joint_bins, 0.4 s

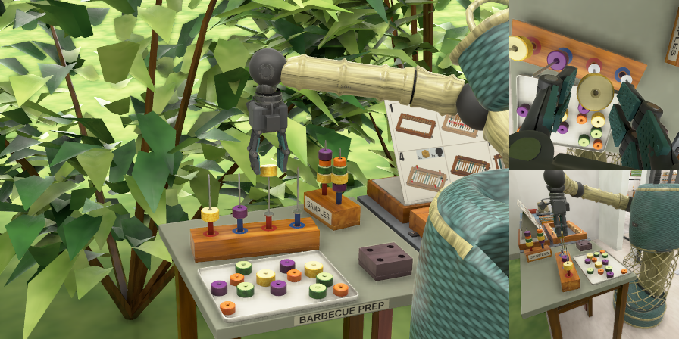R joints 105 9 90 73 103 97 -110, 809 150 221, 0 0 -100, -10 -100 0, 51. Torso joints 568. Camera -918 760 891, 89 -30 -35, -32 -95 -1

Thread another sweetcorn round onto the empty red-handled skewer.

131 127 129 125 130 131 126 41 128
